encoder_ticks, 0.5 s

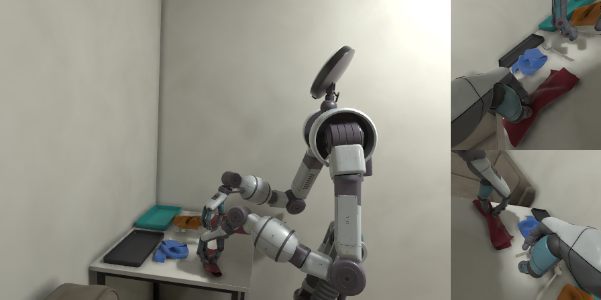R joints 21 22 -26 117 34 -78 -10, 537 -46 103, 0 0 -100, 69 73 0, 30, tips 21 33 153, 30 83 154, 5 83 154. L joints 1 18 -13 123 5 -74 17, 496 178 41, 0 0 -100, -100 6 0, 8, tips 21 -44 153, 30 -72 155, 6 -72 154. Torso joints 554. Base. Camera 266 1400 704, 16 -98 -14, -98 -17 6
2284,2301,1748,3382,2430,1160,1939,30,21,33,153,30,83,154,5,83,154,2062,2253,1905,3450,2107,1209,2244,8,21,-44,153,30,-72,155,6,-72,154,554,0,0,2048

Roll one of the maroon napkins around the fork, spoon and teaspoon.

2284,2301,1748,3382,2430,1160,1939,30,21,33,153,30,83,154,5,83,154,2074,2254,1907,3437,2113,1212,2241,7,21,-44,152,30,-72,155,6,-72,155,554,0,0,2048
